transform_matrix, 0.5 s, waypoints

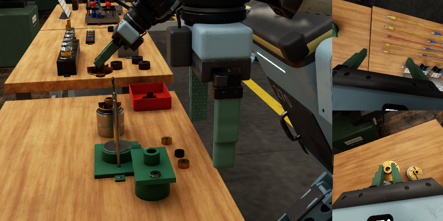R 553 -162 251, 70 -5 -71, -8 -100 -1, 21. L 420 458 327, 0 0 -100, 0 100 0, 110. Base. Camera 520 867 516, -12 -92 -37, -99 13 -1
right matrix: 0.709 -0.076 0.701 0.553 -0.059 -0.997 -0.048 -0.162 0.703 -0.007 -0.711 0.251; gripper: 0.021
left matrix: -1.000 -0.001 0.000 0.420 -0.001 1.000 0.001 0.458 0.000 0.001 -1.000 0.327; gripper: 0.110
base: 0.000 0.000 0.000

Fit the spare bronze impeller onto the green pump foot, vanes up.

right matrix: 0.712 0.016 0.702 0.522 0.008 -1.000 0.015 -0.101 0.702 -0.005 -0.712 0.225; gripper: 0.014
left matrix: -1.000 -0.001 0.000 0.419 -0.001 1.000 0.001 0.457 0.000 0.001 -1.000 0.327
